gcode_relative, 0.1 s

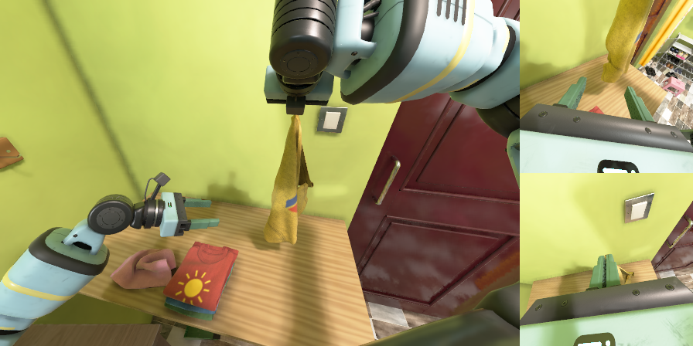R 488 -188 540, 75 -34 -57, -41 -91 0, 3. L 463 45 277, 25 -87 -43, -96 -28 0, 70. Base. Head -12 33. Camera 97 -19 633, 82 -17 -55, -21 -98 0

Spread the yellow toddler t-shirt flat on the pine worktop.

T1 G91 G1 X0.2 Y0.8 Z-0.9 A-0.9 B0.7 C1.5 S0.0
